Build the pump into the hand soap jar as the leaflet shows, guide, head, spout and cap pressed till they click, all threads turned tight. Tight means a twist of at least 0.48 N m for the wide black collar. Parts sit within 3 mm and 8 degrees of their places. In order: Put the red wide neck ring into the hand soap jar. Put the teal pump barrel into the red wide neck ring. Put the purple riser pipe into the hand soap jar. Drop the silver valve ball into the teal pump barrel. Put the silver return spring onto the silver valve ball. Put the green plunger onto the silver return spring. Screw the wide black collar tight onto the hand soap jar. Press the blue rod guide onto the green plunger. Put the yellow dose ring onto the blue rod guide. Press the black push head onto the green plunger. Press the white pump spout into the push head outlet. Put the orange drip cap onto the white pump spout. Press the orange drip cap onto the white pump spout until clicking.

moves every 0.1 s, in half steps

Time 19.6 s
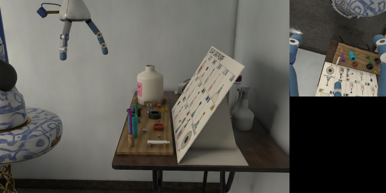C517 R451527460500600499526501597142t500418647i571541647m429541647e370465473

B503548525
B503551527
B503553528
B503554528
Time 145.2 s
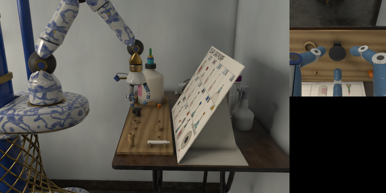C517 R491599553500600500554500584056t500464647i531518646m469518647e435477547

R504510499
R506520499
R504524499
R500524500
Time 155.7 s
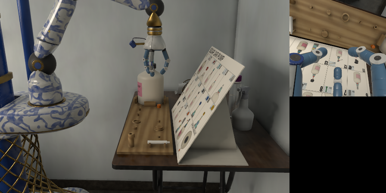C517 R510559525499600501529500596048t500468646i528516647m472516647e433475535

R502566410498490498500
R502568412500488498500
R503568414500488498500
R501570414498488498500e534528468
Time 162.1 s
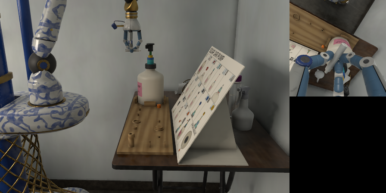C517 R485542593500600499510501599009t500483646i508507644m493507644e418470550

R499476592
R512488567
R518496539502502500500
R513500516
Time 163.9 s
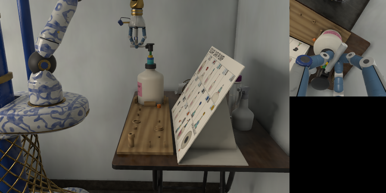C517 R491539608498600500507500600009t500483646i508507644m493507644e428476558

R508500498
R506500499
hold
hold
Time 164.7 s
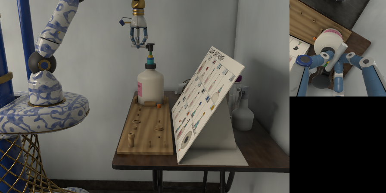C517 R493539608499600500507500600009t500483646i508507644m493507644e429476558

R508500498
R508500498
R508500498
R508500498
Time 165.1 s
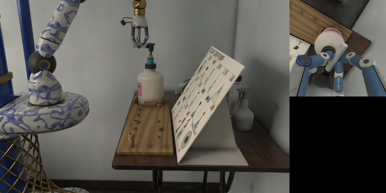C517 R494539608498600500507500600009t500483646i508507644m493507644e430477559

hold
R502500500
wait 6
Ri498496498m502496498
Rt500504499i499498499m501498499
Rt500499500i500500501m499500500
Ri501500500m499500500
Rt500499500i501501500m498501500
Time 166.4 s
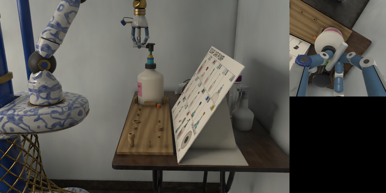C517 R494539608498600500507500600012t500481647i509508645m493508643e431477559

Rt500498499i502501499m497501500
Rt500497500i503502500m496502501
Rt500494500i509504501m490504502
Rt500496500i510504502m490504502
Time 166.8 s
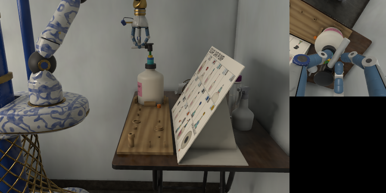C517 R495539608499600500507500600020t500477647i512510644m488510644e431477559

Rm491503502
Ri505501501
hold
hold
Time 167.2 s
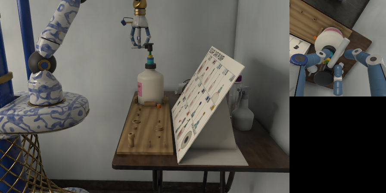C517 R495539608499600500507500600033t500475646i520512646m480513646e431477559

R498492500
R498482500m499500500
R500466500
R502450500
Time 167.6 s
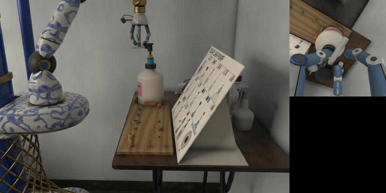C517 R494535608499600500507500600033t500475646i521512646m479513646e431477559

R510440490500496500500
R523440473502492500500
R540456455502490500500
R555480440502486500500
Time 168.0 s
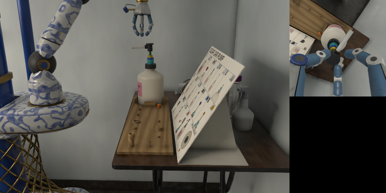C517 R499523602499600501502499600033t500475646i521512646m479513646e434479558

R558518437504482499500
R553554440504480499500
R545578450504480499500
R535594460504482499500
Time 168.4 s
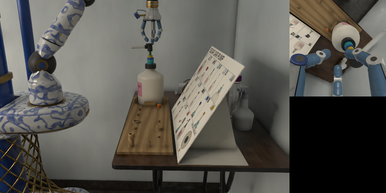C517 R510530591498600504490496599033t500475646i521512646m479513646e439481553

R526602468504482497500
R519602476504482497500
R516604480504482499500
R515606483504482499500
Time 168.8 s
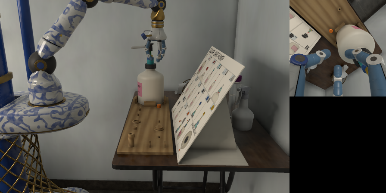C517 R516555584497600507474493596033t500475646i521512646m479513646e443483549

R512606487504482499500
R508606490504482499500
R506608491504482499500
R504608491506482499500
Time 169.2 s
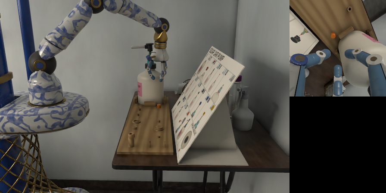C517 R518579582496599510461490591033t500475646i521512646m479513646e450489547

R503606493506482499500
R503600495504482499500
R502582498502484500500
R500558498502490500500
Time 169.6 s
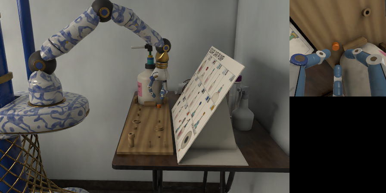C517 R519600581494599512449486585033t500475646i521512646m479513646e458497546

R498530500
R500510500
hold
hold
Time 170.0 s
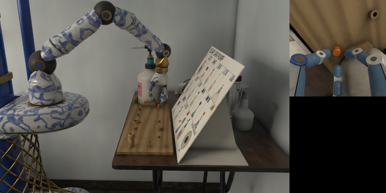C517 R519605581494599512447486584033t500475646i521512646m479513646e460499545

R500500502
R500510502
R500520500
R500526500
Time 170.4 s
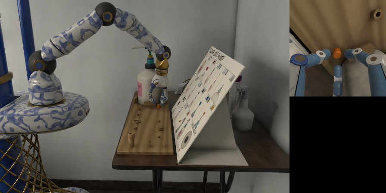C517 R519608581494599512447486584033t500475646i521512646m479513646e461500546

R500526500
R500520500
R500512500
hold
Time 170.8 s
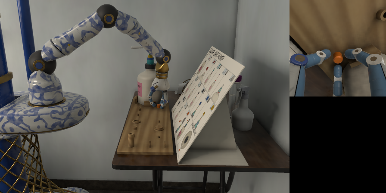C517 R519611581494599512447486584033t500476646i521512646m479513646e462502546

hold
Rt500499501
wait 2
R498500500t500498501
R498494500
R500486500
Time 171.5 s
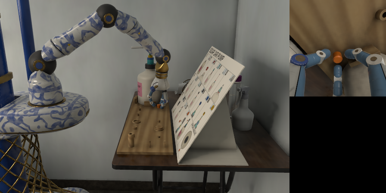C517 R519611581494599512447486584034t500475647i521512646m479513646e462502546

R500474500
R500464500t500501499
R500468500500498500500e489484504
R500480500
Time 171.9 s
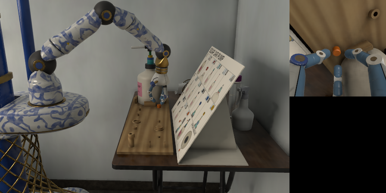C517 R519604581494599512447486584034t500475646i521512646m479513646e460499546

R500496500500500500500
R500506498
hold
hold
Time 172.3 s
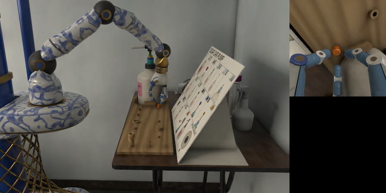C517 R519604581494599512447486584033t500475646i521512646m479513646e460499546

hold
R502510500
R502522500
R500528500
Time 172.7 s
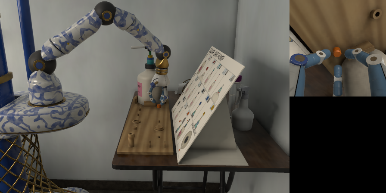C517 R519607581494599512447486584033t500475646i521512646m479513646e461500546

R500526500
R500520500
R500512500
hold
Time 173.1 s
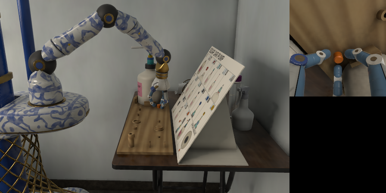C517 R519611581494599512447486584033t500476646i521512646m479513646e462502547

R498502500t500499501
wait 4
Rt500498501
R498500500
R498494500
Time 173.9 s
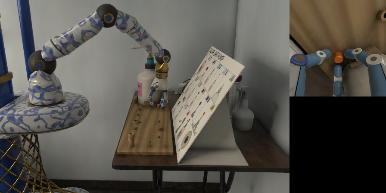C517 R519611581494599512447487584034t500475647i521512646m479513646e462502547

R498486500t500498501
R500474500t500499500
R500464500t500501499
R500468500
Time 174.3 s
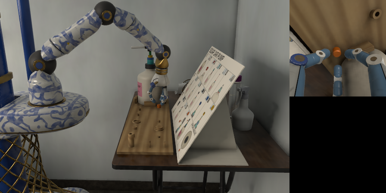C517 R519605581494599512447486584034t500475647i521512646m479513646e460499546

R500480500t500501500
R502496500
R500506500
hold
